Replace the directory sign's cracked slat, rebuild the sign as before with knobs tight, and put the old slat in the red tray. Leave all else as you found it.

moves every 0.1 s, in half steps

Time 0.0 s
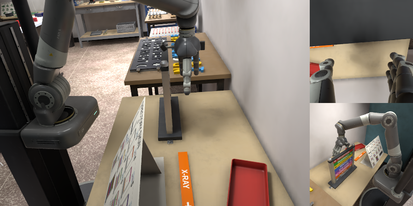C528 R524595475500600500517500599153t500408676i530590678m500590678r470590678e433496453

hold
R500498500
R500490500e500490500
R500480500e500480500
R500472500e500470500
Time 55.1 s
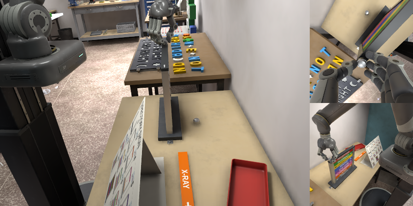C528 R504567533500600500418500443024t500478674i530518676m500525678r470518676e427445499

Rt500523491m500485496r500489497
R496498496500496500500t500519493i500495499r500495499
R496498494500462500500t500513495i500501501m500487497r500501501
R496500494500418500500t500508497i500504502m500489497r500504502
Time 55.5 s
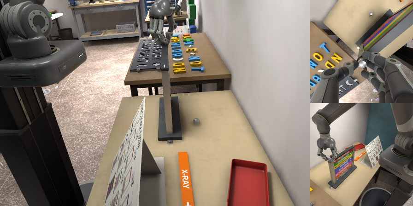C528 R504567533500600500431500428023t500480674i530511674m500526678r470511674e428445498

R496500494500394500500t500504499i500506503m500491498r500506503
R498500494500390500500t500501500i500506503m500493499r500507503
R500500496500390500500t500501500i500506502m500494499r500506502
R500500496500388500500t500501500m500495499
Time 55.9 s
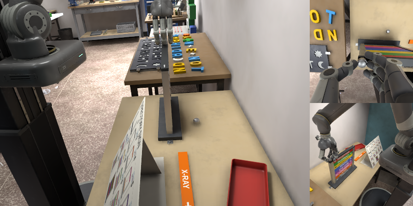C528 R504567532500600500507500400025t500477675i530518677m500525679r470518677e432443492

R502502498500388500500t500499500i500503501m500496499r500503501
R502502500500392500500i500502500
R500500500500392500500i500502500r500502500
R500500500500390500500
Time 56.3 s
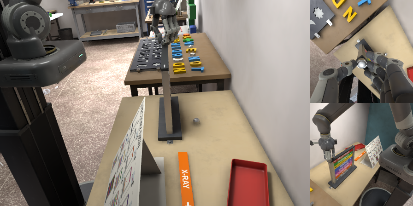C528 R504567532500600500579500439027t500475676i530521677m500525679r470520678e436443487

R500500500500392500500t500503500m500496499
R500500500500392500500t500506498i500498499m500494498r500498499
R500500500500392500500t500509497i500496499m500493498r500496499
R500500500500392500500
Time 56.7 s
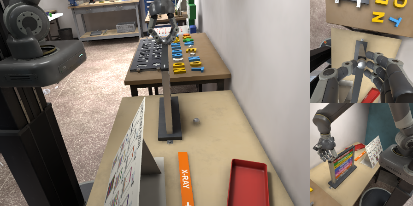C528 R504567532500600500598500518025t500476675i530519677m500525678r470519677e439442482

R500500500500394500500m500493498
R502500500500396502500t500506498
R502500502500396502500i500501500m500494498r500501500
R502500502500398500500t500504499
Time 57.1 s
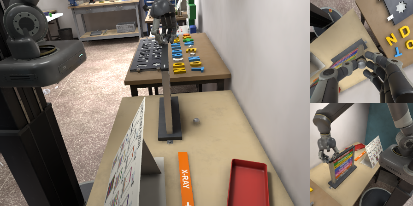C528 R504567532500600500555500583025t500476675i530518677m500524678r470518677e443443477

R502500502500398500500
R500500502500398500500t500505499
R500500502500396500500t500507498
R500500502500396500500t500508498i500499500r500499500
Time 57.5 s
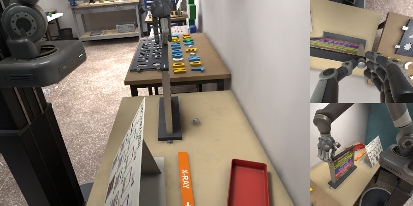C528 R504567532500600499479501598026t500475676i530519677m500524678r470518677e447444472

R500500502500398502500
R500500504500398502500
R500500504502396500500t500506498i500501500r500501500
R498500504502396500500t500504499i500501501m500495499
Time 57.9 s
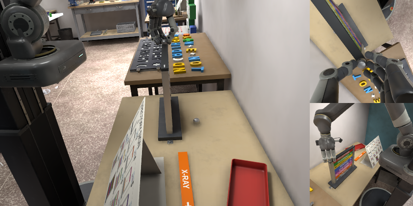C528 R504567532500600500415500553025t500476676i530518677m500524678r470518677e451445467

R498500504500408500500t500503499m500497499
R498500504500440500500t500501500i500499500m500499500r500499500
R498500502500470502500t500499500i500500499m500501500r500501500
Rt500497500i500502499m500502500r500502500
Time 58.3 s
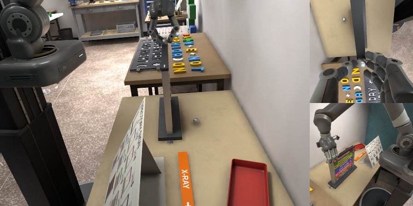C528 R504567532500600500401500517027t500475676i530518677m500525678r470518677e453447464

R498502502500498500500t500497500i500504500m500504500r500504500
Rt500495500i500507501m500506500r500507501
Rt500494500i500508501m500503500r500508501
Ri500507501r500507501
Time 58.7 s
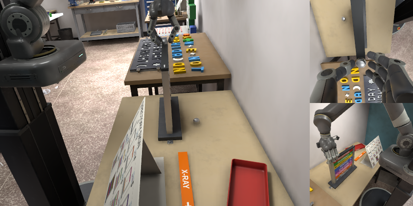C528 R504567532500600500401500516038t500469676i530525677m500530678r470526677e453447464

Rt500498500
R500500500500514500500i500503501
R500498500500554500500
R500498500500588500500
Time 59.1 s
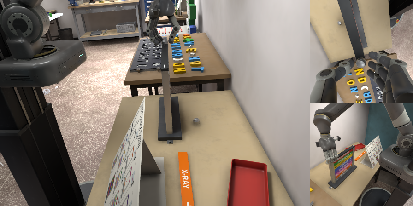C528 R504567532500600500409500542039t500468676i530529678m500530678r470528678e452446465

R498498500500602500500r500501500
R498496500500604500500
R500496498500602500500
R500498498500602500500
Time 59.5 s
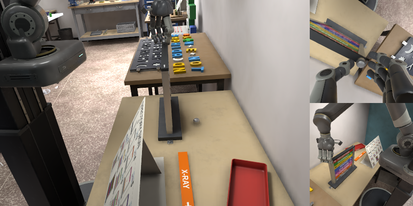C528 R504566532500600500458500591039t500468676i530529678m500530678r470529678e448444470

R500498500500604500500
R500498500500604500500
R500500500500602500500
R500500500500602500500
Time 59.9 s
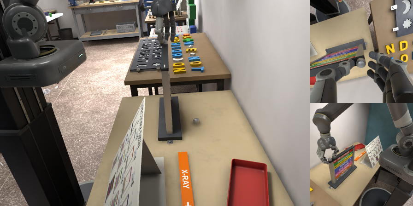C528 R504566532500600500544500590039t500468676i530529678m500530678r470529678e445443474

R500500500500602500500
R500500500500604500500
R500500500500604500500
R500498500500602500500e478496526
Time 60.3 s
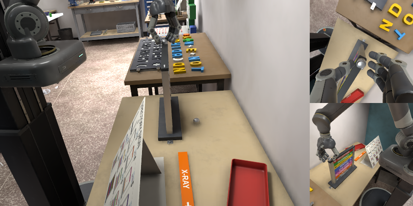C528 R504566532499600500595501530039t500468676i530529678m500530678r470529678e441443479

R500498500500602500500
R498500500500602498500
R500500498500604498500
R500500498500606500500
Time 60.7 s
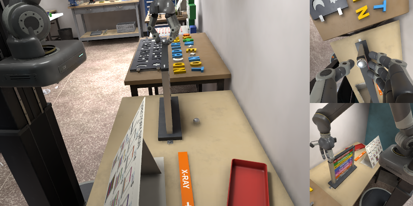C528 R504566532500600500588500453039t500468676i530529678m500530678r470529678e437442484

R500500500500608500500
R500500500500608500500
R498500500500608500500
R498502500500608500500
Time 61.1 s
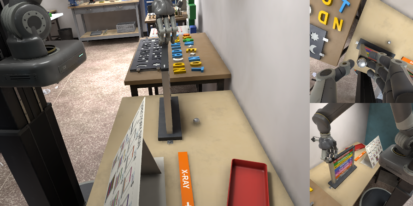C528 R504566532500600500523500403039t500468676i530529678m500530678r470529678e434443489

R500504500500608500500t500506500i500495500m500494500r500496500
R500504500500608500500
R500502498498608500500i500494500m500494500r500496500
R500502498498606500500t500504500i500496500m500499500r500496501
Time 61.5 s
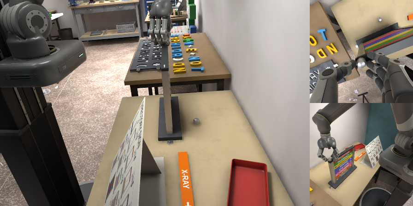C528 R504567532500600500444500417029t500473676i530524678m500525679r470526678e430444495

R500502500500586498500t500503499i500499499m500498499r500499500
R500502500500544500500t500511496i500495498m500494498r500495499
Rt500519492i500491496m500489496r500492496
Rt500519492m500489496r500492497
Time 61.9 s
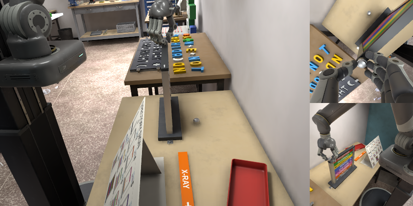C528 R504567533500600500422500438025t500477675i530520676m500524678r470521677e428445498

Rt500518493i500493498m500487496r500493498
R498498496500478498500t500514495i500497500r500497500
R498498496500434500500i500499501
R498498496500402500500t500511496i500501501m500489497r500502500
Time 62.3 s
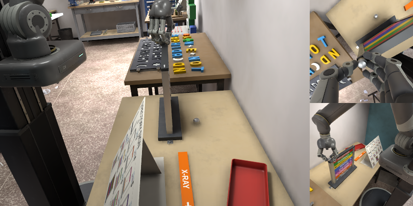C528 R504567533500600500438500422024t500478674i530514675m500525678r470515675e429445497

R498498496500390500500t500508497i500503501m500491498r500503501
R500498496500388500500t500506498i500504501m500492498r500504501
R502498496500390500500t500504499i500504501r500504501
R502498496502390500500m500491498r500503501
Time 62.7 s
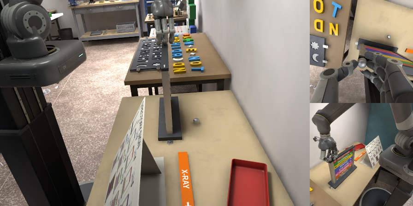C528 R503567532500600499525499403025t500477675i530517676m500525678r470519676e433443491

R502498498502388500500
R502498500500388500500t500506498
R502500500500388500500
R502500502502388500500
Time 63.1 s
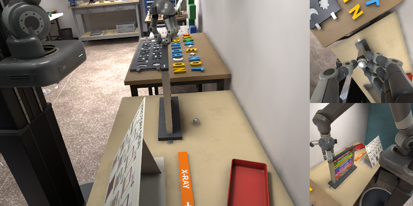C528 R503567532500600499589500454025t500477675i530518676m500525678r470520677e437443485

R502498502502390500500
R502498502500390500500
R502498502500388500500
R502498504502390500500
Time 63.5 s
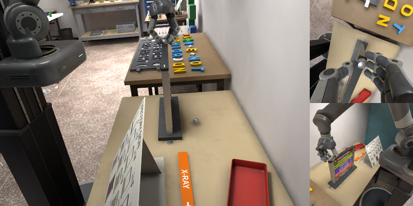C528 R504567532500600500594500535025t500477675i530518676m500524678r470520677e440442480

R502500504502392500500
R502500504500392500500
R500498504500394500500
R500498504500394500500
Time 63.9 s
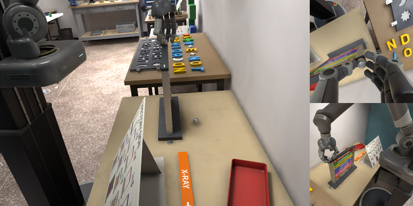C528 R504567532500600500549500587025t500476675i530518676m500524678r470520677e444443475

R500500504500394500500t500508498r500499500
R498500504500394500500
R498498504500394500500
R498498504500394500500
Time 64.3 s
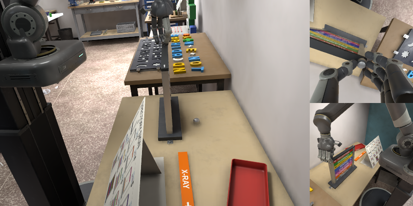C528 R504567532500600500462501593025t500476676i530518676m500524678r470519677e448444471

R498500504500394500500t500507498m500493498r500501500
R498500502500394502500t500505498m500494498
R496500502500394502500t500505499i500501501
R496500502500396500500t500504499m500495499
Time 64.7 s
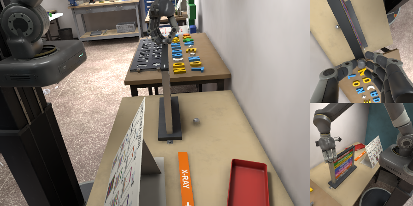C528 R504567532500600500407500538025t500476676i530519677m500524678r470520677e452446466

R496500502500424500500t500502499m500498499
R498500502500458500500t500500499i500500499m500501500
R498500502500480500500t500499500i500501499m500502500r500502500
Rt500497500i500503499m500503500r500503500
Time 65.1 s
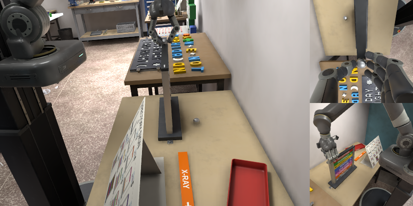C528 R504567532500600499400500509028t500474676i530519676m500525678r470521677e454447464

Rt500496500i500505500m500505500r500505500
Rt500494500i500507501r500506501
Rt500495500i500507501r500506501
R500498498500502500500t500497500i500506501
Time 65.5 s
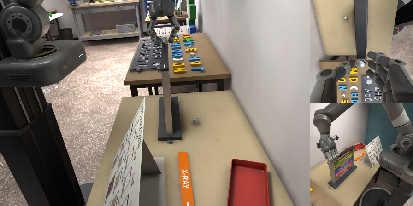C528 R504567532500600500400500510038t500468676i530526677m500529678r470527678e454447464

R500498498502536500500t500499500i500504501
R500498498502578500500
R500496500500598500500
R500496502500602500500
